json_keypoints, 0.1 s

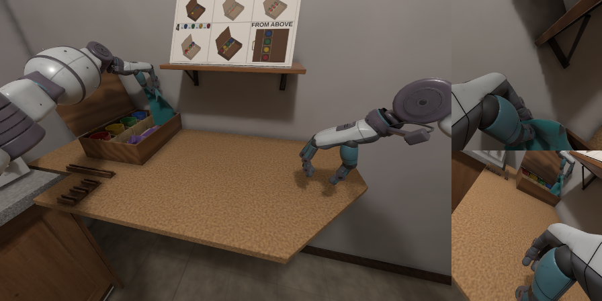R 681 -183 1007, 0 0 -100, 46 89 0, 40, tips 21 28 153, 30 88 155, 6 88 154. L 1072 502 1124, 41 -18 -89, -82 36 -45, 0, tips 20 -44 155, 30 -62 155, 6 -60 154. Base. Head 10 32. Camera 248 15 1325, 84 14 -52, 17 -99 0
{"right": {"points": [680.9, -183.0, 1127.0, 667.6, -209.6, 1006.9, 695.1, -156.5, 1007.0], "thumb": [21.1, 27.8, 152.9], "index": [30.0, 87.9, 154.5], "middle": [5.7, 88.2, 154.4]}, "left": {"points": [1021.9, 524.4, 1230.8, 1063.5, 506.0, 1119.3, 1079.8, 498.8, 1128.3], "thumb": [20.3, -43.9, 154.7], "index": [29.9, -62.3, 154.8], "middle": [6.4, -60.4, 154.3]}, "base": [0.0, 0.0, 0.000], "head": [0.170, 0.551]}

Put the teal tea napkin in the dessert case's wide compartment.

{"right": {"points": [680.7, -183.1, 1126.9, 667.4, -209.6, 1006.8, 695.0, -156.5, 1006.9], "thumb": [21.2, 28.2, 152.9]}, "left": {"points": [1020.1, 524.4, 1220.4, 1060.7, 506.8, 1108.3, 1077.6, 499.6, 1117.5], "thumb": [22.8, -64.7, 148.3], "index": [29.1, -51.6, 150.9], "middle": [6.7, -55.8, 151.8]}, "head": [0.168, 0.550]}
